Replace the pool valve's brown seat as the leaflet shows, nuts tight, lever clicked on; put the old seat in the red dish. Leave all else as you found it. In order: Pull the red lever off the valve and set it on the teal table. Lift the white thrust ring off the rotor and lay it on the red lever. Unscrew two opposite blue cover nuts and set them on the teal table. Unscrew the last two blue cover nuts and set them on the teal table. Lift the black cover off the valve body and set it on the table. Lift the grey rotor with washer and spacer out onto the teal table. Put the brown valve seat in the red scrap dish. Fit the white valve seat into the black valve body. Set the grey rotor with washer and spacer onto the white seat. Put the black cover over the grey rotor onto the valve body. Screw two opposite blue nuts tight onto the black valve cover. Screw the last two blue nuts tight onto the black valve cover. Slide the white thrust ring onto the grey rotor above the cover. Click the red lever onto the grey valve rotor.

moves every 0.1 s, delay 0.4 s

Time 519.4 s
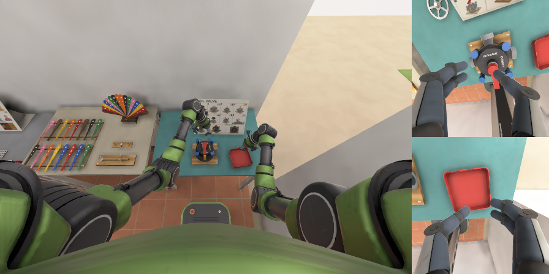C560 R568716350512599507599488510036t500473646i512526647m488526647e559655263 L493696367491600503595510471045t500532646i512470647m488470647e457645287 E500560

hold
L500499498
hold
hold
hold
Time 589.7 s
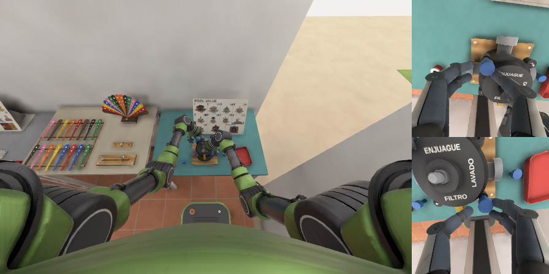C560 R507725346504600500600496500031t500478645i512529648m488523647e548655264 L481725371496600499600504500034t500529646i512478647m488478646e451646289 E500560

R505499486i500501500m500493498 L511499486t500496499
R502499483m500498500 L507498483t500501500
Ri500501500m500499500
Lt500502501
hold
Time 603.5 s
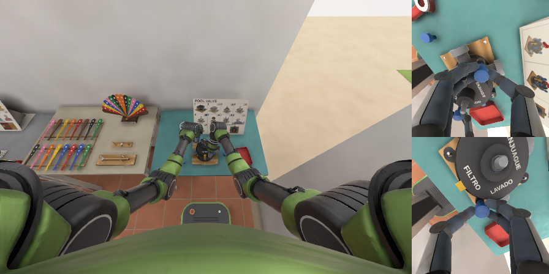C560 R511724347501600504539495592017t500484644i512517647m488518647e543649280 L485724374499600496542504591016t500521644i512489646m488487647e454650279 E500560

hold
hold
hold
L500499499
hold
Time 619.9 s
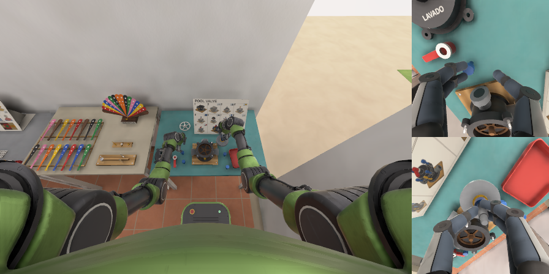C560 R532726378503600496571495430003t500489644i512507646m488511646e551648284 L454742367498600495542505591045t500532645i512469646m488469647e445652273 E500560

R501513499
hold
R500502499
hold
hold
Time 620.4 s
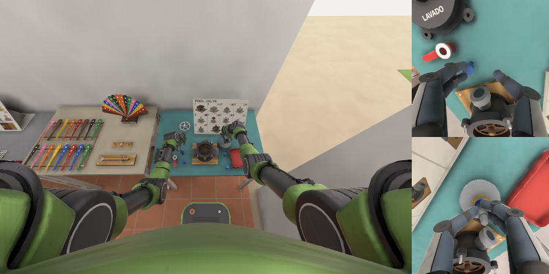C560 R538742381503600497571495430003t500489644i512507646m488511646e552641296 L454742366497600495542505591045t500532645i512469646m488469647e445652272 E500560

hold
hold
hold
R499499498 L499499498
hold
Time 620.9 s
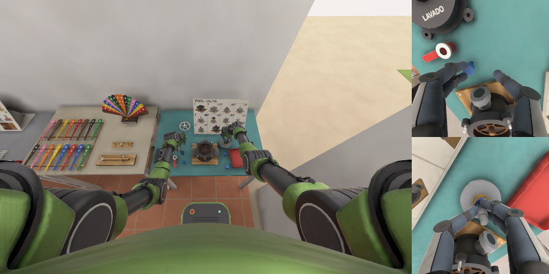C560 R538744381503600497571495430003t500489644i512507646m488511646e552640298 L454742366498600495542505591045t500532645i512469646m488469647e445652273 E500560

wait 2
Rt500513494i500490496m500487495
R500499498500499500500t500505498i500497498m500496498
Rt500499500i500501500m500501500
Rt500498500i500502500m500502500
Rt500497500i500503500m500503500
R500498499t500496500i500504500m500504500
R500491499t500490500i500514500m500510500
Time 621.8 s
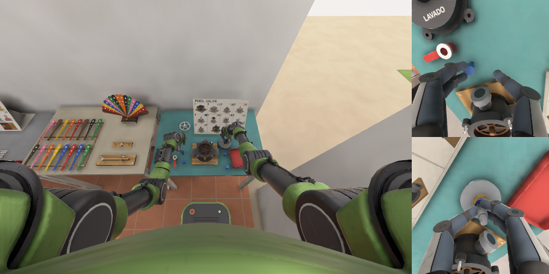C560 R538744381504600497571495430004t500489644i512508646m488512646e552640298 L454742366498600495542505591045t500532645i512469646m488469647e445652272 E500560

R500482499t500492500i500515500m500510500
R500469499t500494501i500510501m500506501
R498458497500499500500i500503501m500501501
R488458491500493500500m500499500
R475464484500487500500
R459476476500478500500
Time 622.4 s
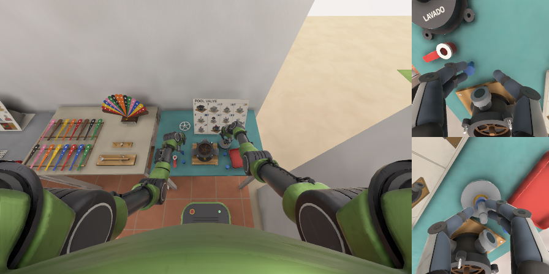C560 R538743381503600497572495430024t500479645i512519646m488521646e552641296 L454742366498600495542505591045t500532645i512469646m488469647e445652272 E500560

R446485470500472499500
R438492466500468499500
R435496464499465499500
R435498463499464500500
R437501464499464500500
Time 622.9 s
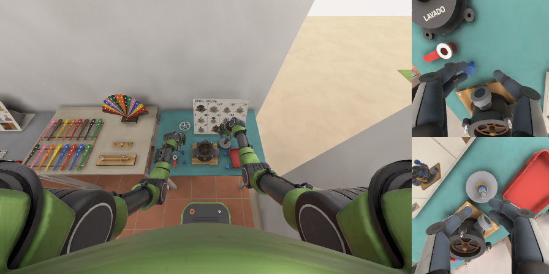C560 R532729378504600497579495438028t500477645i512523647m488522646e551647286 L454742366498600495542505591045t500532645i512469646m488469647e445652273 E500560

R446506469499470500500
R458510476500477500500
R474509485500486500500
hold
hold
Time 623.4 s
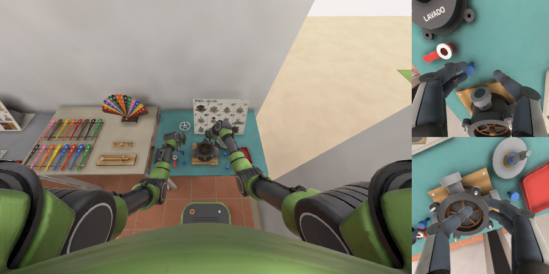C560 R508727365506600499598494479028t500477645i512522647m488522646e545649281 L454742366498600495542505591045t500532645i512469646m488469647e445652273 E500560

R499500498 L500499499
hold
hold
R501503500
R501507501499500501500
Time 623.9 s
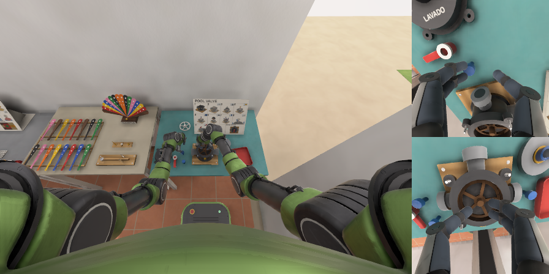C560 R497730359507600501600493500028t500477645i512522647m488522646e541648281 L454742366498600495542505591045t500532645i512469646m488469647e446652273 E500560

R501513501
R501517500
R501518499500499500500
R500516499
R500510499
hold
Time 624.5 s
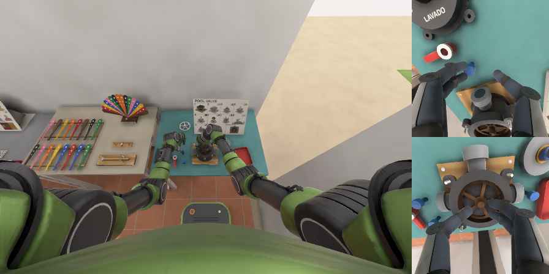C560 R497732360506600500600494500028t500477645i512522647m488522646e540647283 L454742366498600495542505591045t500532645i512469646m488469647e445652273 E500560

hold
hold
hold
hold
hold
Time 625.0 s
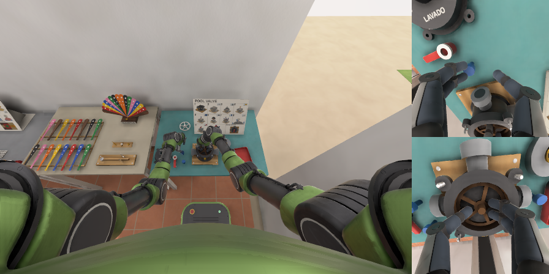C560 R497738359506600500600494501028t500477645i512522647m488522646e539646286 L454742366498600495542505591045t500532645i512469646m488469647e445652272 E500560

R501500500
hold
hold
R501499499
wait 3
Rt500505500i500494500m500495500
hold
Rt500505500i500494500
Rt500505500i500494500m500495500
Rt500505500i500494500m500495500
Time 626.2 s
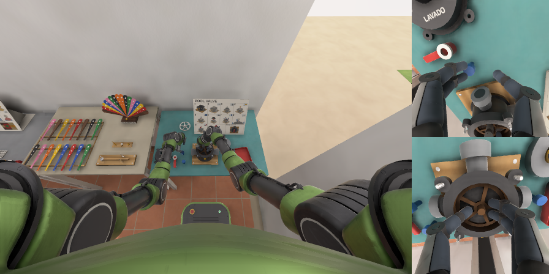C560 R497738360506600500600494501028t500477645i512522647m488522646e539646286 L454742366498600495542505591045t500532645i512469646m488469647e445652273 E500560

Rt500505500i500494500
Rt500505500i500494500m500495500
Rt500500499i500499499m500495500
Rt500501500i500497499m500499500
Rt500509496i500491496m500495497
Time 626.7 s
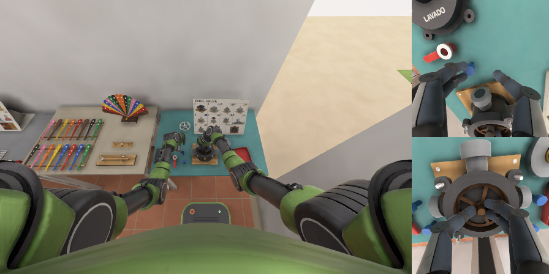C560 R497738360506600500600494501013t500484646i512514647m488515646e539646286 L454742366498600495542505591045t500532645i512469646m488469647e445652273 E500560

Rt500517492i500486494m500490495
hold
R500497499t500516493
R500493499
R501488499
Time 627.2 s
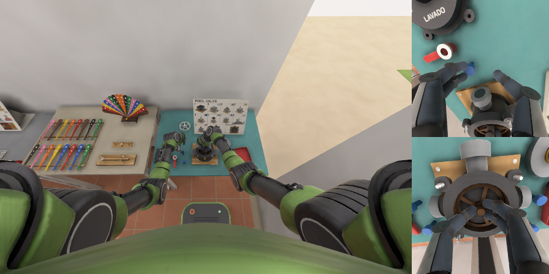C560 R497738360506600500600494501009t500486646i512512647m488512647e539646286 L454742366498600495542505591045t500532645i512469646m488469647e445652273 E500560

R501482499t500513494i500493497m500487495
R506476498i500495498
R516470496500501500500
R532471495500502500500
R552479492500504500500
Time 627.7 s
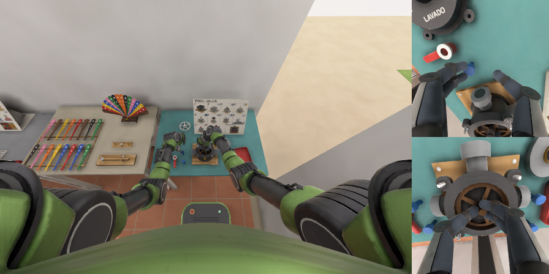C560 R497737360506600500600494501003t500489644i512506645m488512646e539646285 L454742366498600495542505591045t500532645i512469646m488469647e445652273 E500560

R566491490500505500500t500515493i500494498m500485494
R575501489500506500500t500517491i500492497m500483492
R577510488500506500500t500519490i500491496m500482491
R576518489500506499500
R574524489500506499500m500482492
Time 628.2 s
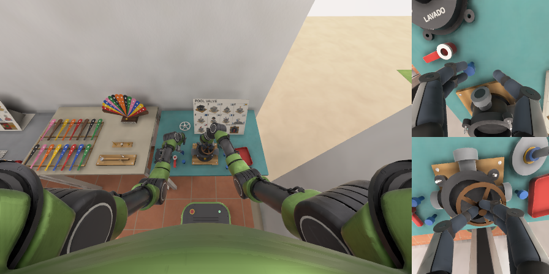C560 R505727359506600500600494499003t500489644i512506645m488512646e544650278 L454742366498600495542505591045t500532645i512469646m488469647e446652273 E500560

R573528489500506499500t500517492i500493498m500484493
R573529489500505499500t500519490i500492497m500482492
R572529489500505499500
R567527489500505499500
R557523491
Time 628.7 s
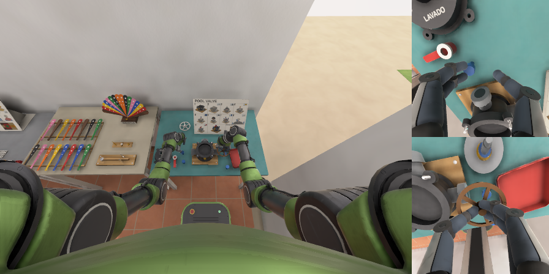C560 R533731355505600499599495491003t500489644i512506645m488512646e553653270 L454742366498600495542505591045t500532645i512469646m488469647e445652273 E500560

R541517493500503500500
R524509496
Rt500517492i500494498m500484493
Rt500513494i500497499m500486494
hold
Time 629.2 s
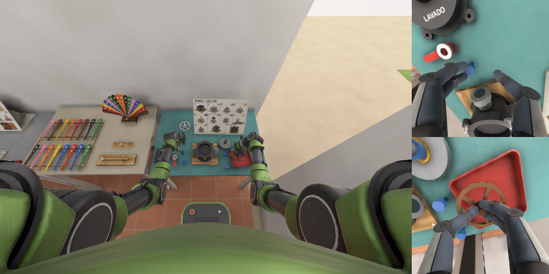C560 R560742351505600499599494485003t500489644i512506645m488512646e559653270 L454742366498600495542505591045t500532645i512469646m488469647e445652273 E500560

hold
R497503500501500498500i500497499
R495508501
R495518501501500498500
R497525501
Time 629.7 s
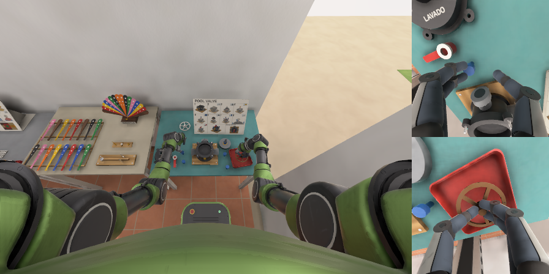C560 R566745350505600499598495483003t500489644i512506645m488512646e561653271 L454742366498600495542505591045t500532645i512469646m488469647e445652273 E500560

R499526500
R499522499t500514493m500485493
R500514499t500516492i500495498m500483492
Rt500513494i500498500m500485494
hold
